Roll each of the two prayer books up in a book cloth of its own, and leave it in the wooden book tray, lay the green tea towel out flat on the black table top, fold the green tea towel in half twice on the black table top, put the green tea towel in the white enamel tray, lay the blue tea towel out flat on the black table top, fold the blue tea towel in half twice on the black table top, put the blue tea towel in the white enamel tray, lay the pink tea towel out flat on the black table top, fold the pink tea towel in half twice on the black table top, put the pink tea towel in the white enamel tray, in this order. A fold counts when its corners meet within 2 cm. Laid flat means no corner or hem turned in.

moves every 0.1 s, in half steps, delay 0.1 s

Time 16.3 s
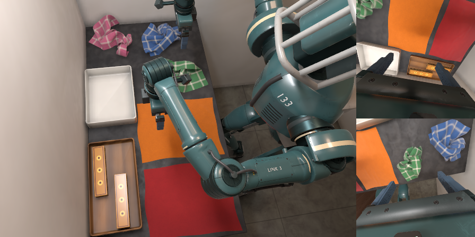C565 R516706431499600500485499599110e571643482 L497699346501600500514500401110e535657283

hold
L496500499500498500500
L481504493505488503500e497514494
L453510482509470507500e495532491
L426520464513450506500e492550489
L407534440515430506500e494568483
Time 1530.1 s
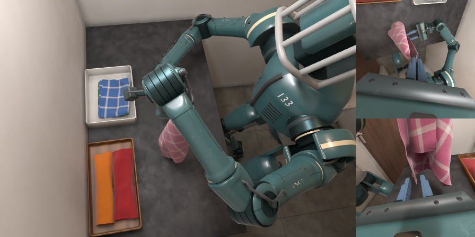C565 R518730345540528413409501459020e540718454 L510657334518592536516461591002e547643268

R503504492500500500492
R503502494
hold
hold
R500500500500500500496
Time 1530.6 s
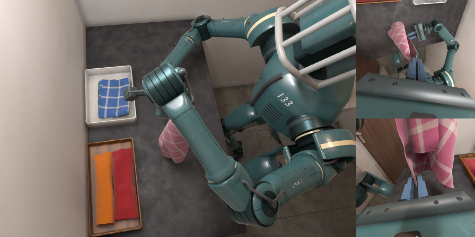C565 R519731344540528413409501459012e540719453 L510657334518592536516461591002e547643268

hold
hold
hold
R500500500500500500494
hold
hold
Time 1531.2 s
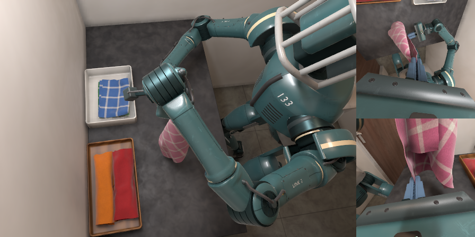C565 R519731344540528413409501459002e540719453 L510657334518592536516461591002e547643268

hold
R500498502502500500500 L502500500500498498500
R501496506504500499500 L504500497498496498500
R503496510504500501500 L505498495498494498500
R504496512504500501500 L506498497497494496500
R504496514506500499500 L508500497497494496500
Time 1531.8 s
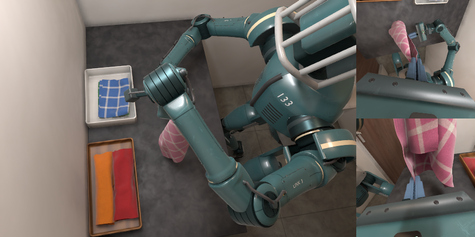C565 R519730345539530413409501459002e540717455 L511656334518592535512462592002e547642267

R504494516506500499500 L508500497497492496500
R506492515506500499500 L509498495497490496500
R504492518506500499500 L509498495495490497500
R504492518508500499500 L509498495495488497500
R505490520508500501500 L511500494495488495500
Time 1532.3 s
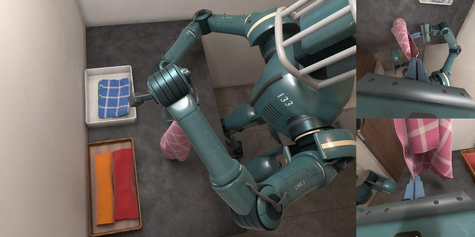C565 R521728349540535415409504459002e540714459 L513656332519592534503465594002e549642266

R507490521508500501500 L511500492497488494500
R507490521506500499500 L511500492495486495500
R507488521506500499500 L513502494495486495500
R507486523508500499500 L513502494495486495500e511490490
R505488524508500499500 L513502494495484493500
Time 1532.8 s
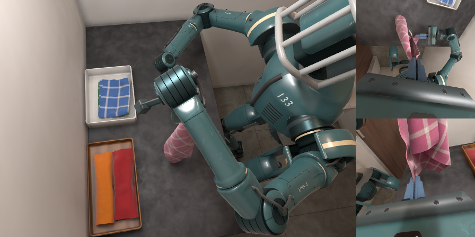C565 R523725356539542418409508460002e542709463 L517657331519593532488470594002e551640263

R507486525508500501500 L515502494495482493500
R507486525508500501500 L515502494493482493500
R509486525508500499500 L515502494493484495500
R509486525508500499500 L515504494493482495500
R508484527510500499500 L517506494495482493500
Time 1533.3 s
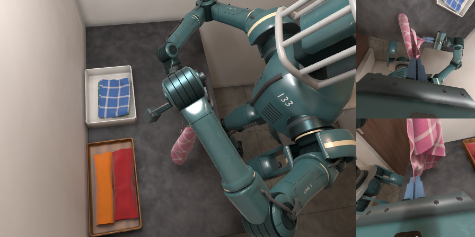C565 R525722362539547421408510461002e544704468 L521657329520593530472476593002e554639260

R508484527510500499500 L517506494495482493500
R510484527508500501500 L515508494493480493500
R510484527508500501500e511474521 L518508496493480493500
R508484527508502499500e511472519 L518510496493480493500
R508484527510502499500 L518512496493480493500
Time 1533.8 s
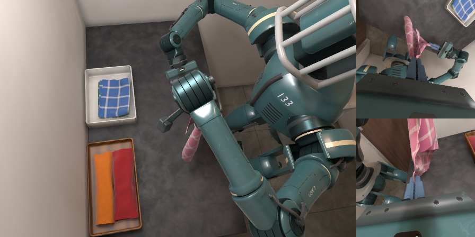C565 R527717369538554425408513463002e546698473 L525659328521594528454484587002e557638257

R510484527510500499500 L518512496493480493500
R509484525508500501500 L518512496493480493500
R509484525508500501500 L518514496493480493500
R510484527510500499500 L518514498493480495500
R510486527510502499500 L518516498493478495500
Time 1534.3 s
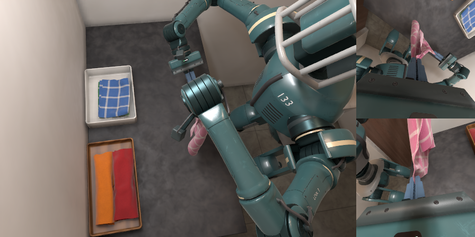C565 R530713377538560430408516465002e549693477 L530663326522594526438493578002e560637254

R509486525508502501500 L518518498493478493500
R509486525508500501500 L520518497493480493500
R509486525510500499500 L518518498493480493500
R509486523510502499500 L518520500493478495500
R511486523508502501500 L518522500491478495500
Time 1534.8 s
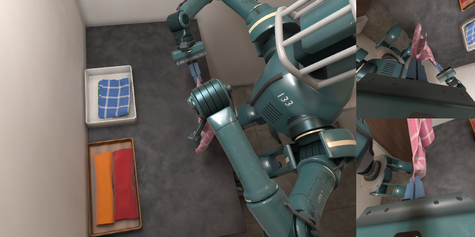C565 R532709384536567435407520468002e553688481 L536669326522595524422502562002e563637252

R511488523508500501500 L518522500491480495500
R509488523508500501500 L516522500493480493500
R509488521508502499500 L516522502493480495500
R509488521508502499500 L518524502493480495500
R509488519508502501500 L518524502493480495500e512494496
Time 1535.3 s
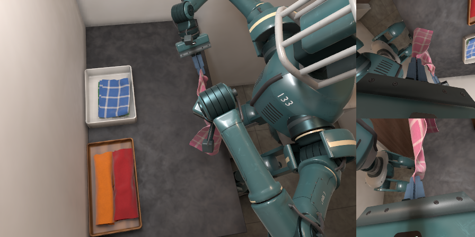C565 R535705390535572440407521471002e557685483 L541675326522595521412511546002e565637250

R509488519508500501500 L516524502493482495500e510492499
R509490519508500501500 L514524502493482495500
R508490517508502499500 L514524502493480495500
R508490515508502499500 L515524504494482497500
R508492515508500501500 L515524504494482497500
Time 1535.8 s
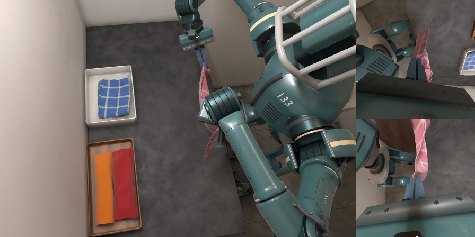C565 R537703395534576445406523473002e559682485 L545681327523595519406517530002e566636250

R508492515506500501500 L515524504495482497500
R508492515506502501500 L512524502495484497500
R508492513506502499500 L512524502494484497500
R508492511506500499500 L513522504494486497500
R508492511506500499500 L513520504495486497500
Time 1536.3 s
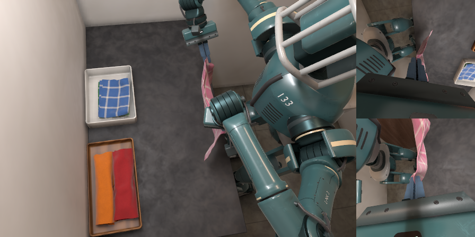C565 R539701399533579449406524476002e561680486 L548687328523596517403521514002e567635250

R508492511506502501500 L511520505495486497500
R506494511506502501500 L511520505495486497500
R505494509 L511520505496488499500
R505494507504500499500 L509518505496490499500
R505494507 L509516505496490499500
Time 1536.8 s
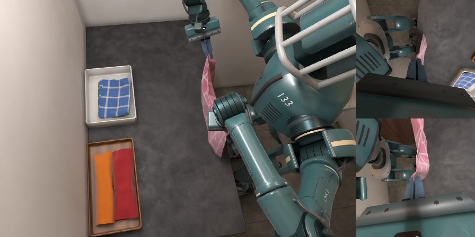C565 R541699401532582453406524478002e562679486 L551693329524596516403524501002e566635251

R505496505502500500500 L507514505498490498500
R505496505502502500500 L506512503498492498500
R503496504 L506512503498492498500
R503496504502500500500 L505510503498492498500
R503498504 L502508502
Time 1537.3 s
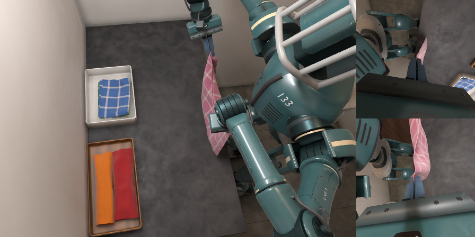C565 R542698403532583454405525479002e563678487 L553697330524596515404525492002e566634251

L502504500498498500500
hold
hold
hold
hold
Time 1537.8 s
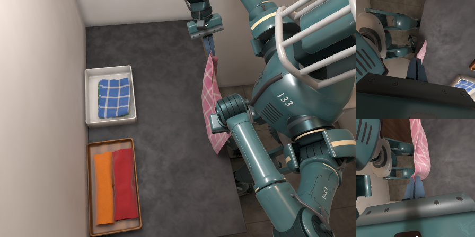C565 R543697403532583455406525479002e563678487 L554697330524596514404525491002e565634252

hold
hold
hold
hold
hold
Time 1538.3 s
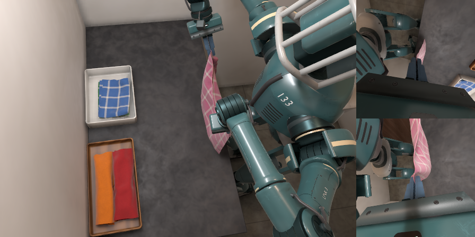C565 R543697403532583455406525479002e563678487 L554697330524596514404525491002e565634252

hold
hold
hold
hold
hold
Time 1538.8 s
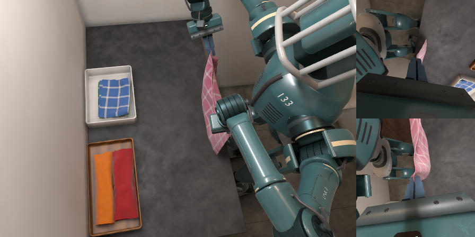C565 R543697403532583455406525479002e563678487 L554697330524596514404525491002e565634252

hold
hold
hold
hold
hold
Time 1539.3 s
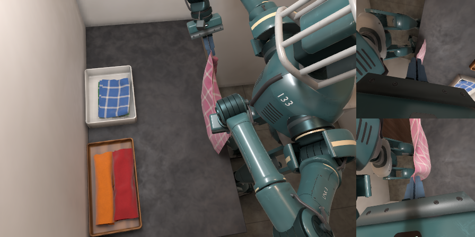C565 R543697403532583455406525479002e563678487 L554697330524596514404525491002e565634252

hold
hold
R504502501 L504504501
R506506503 L508508501500500498500
R509510505500500498500 L514512500499500496500e504494499
R511512505 L516516498e506492501
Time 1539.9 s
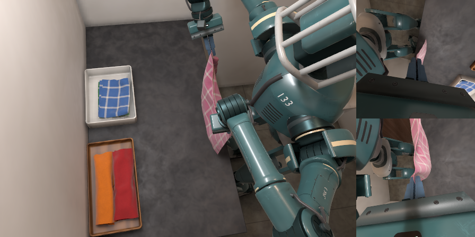C565 R544699404533583455406525479002e565678487 L555699330525596514404527491002e566633252

R513512504501500496500 L514518498502500498500e506492501
R511514505 L514518498501500496500e504494501
R509516505 L510518499
R507516505 L508520499
R500516502 L502520498
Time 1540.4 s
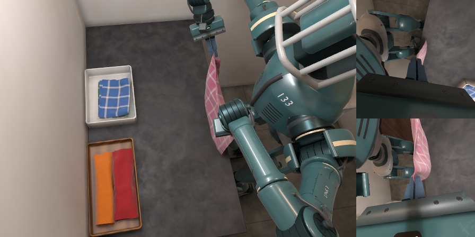C565 R546702405534583455406527479002e569677489 L558703330527595515405529491002e566633252

R494518501 L495518497
R488520502502498500500 L490520497
R486520500 L485520496
R482522498502500500500 L483520494498500500500
R480522499 L481522495
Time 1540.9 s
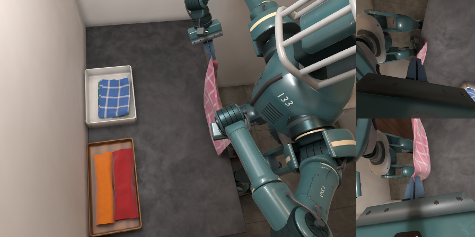C565 R543708405535583456406528478002e567678488 L556709329527595514405529491002e564635252

R480524499502500500500 L479522497
R480524499504500501500 L477522497
R478524499 L477524495
R477524497 L477524495
R477526497502500500500 L475526497
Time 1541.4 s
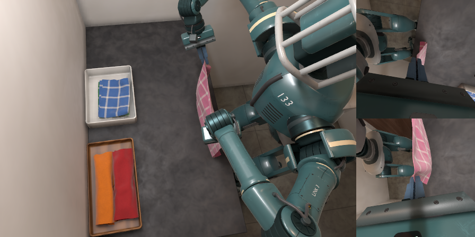C565 R537714405534584458406528479002e563682486 L550716327527595514405529491002e560638253

R473526496 L473526496
R471528496502500500500 L471528496500500498500
R471528496504500499500 L471528496
R469530496 L469528494
R467530496e478510487 L467528494498500500500
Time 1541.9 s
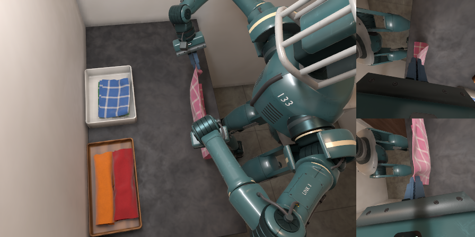C565 R529722403535585460407529479002e557687483 L542723326528595514405530491002e555643255

R467530496502498500500 L467530494
R467528496504498501500 L467530494
R467530494504500501500 L467528494
R467530494 L467528494500500500500e483528506
R467528494502500500500 L467528494
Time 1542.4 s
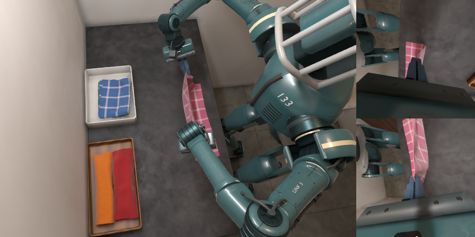C565 R520730402535586462407529479002e550691478 L533731325529595513405530491002e551649257

R467528494504500499500 L467528494500500498500
R467528496504500501500 L467528496
R469528496504500501500 L469528496
R469528496 L469528496498500502500
R469528496504500501500 L469528494
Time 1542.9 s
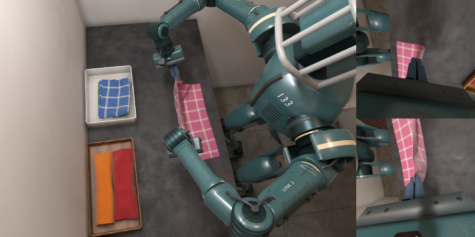C565 R512737401535587465407530480002e544695473 L525738323530595513405531491002e546655260

R469528496504500501500 L469528494
R469528496505498503500 L469528494
R467530496505500503500 L467528494498500502500
R467530496505500503500 L467530494
R469528496505500503500 L469528496499498504500
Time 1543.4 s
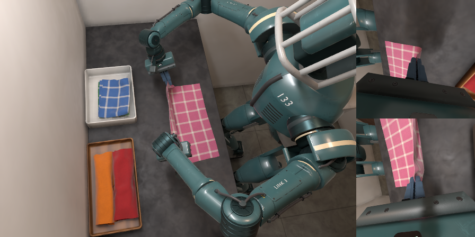C565 R504745400534589468406529480002e539698467 L516746322528595512405529491002e542660263

R469528496505500505500 L469528496499498504500
R469526496505500505500 L469526496499500504500
R471526496507500505500 L471526496
R473524496507500505500 L473524496499500504500
R473522496505500505500 L475522495497500505500
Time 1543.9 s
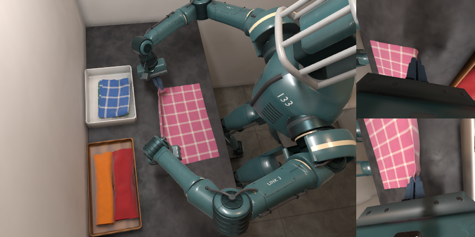C565 R495753398530592473405526482002e535701462 L508754321525596511404526490002e540666267

R475518497505500503500 L475518495
R480516499505500503500 L479518497498500502500
R482516498505500505500 L481516497499500504500
R482514498505500505500 L481514497499500504500
R482514498505500505500 L483512496499500504500
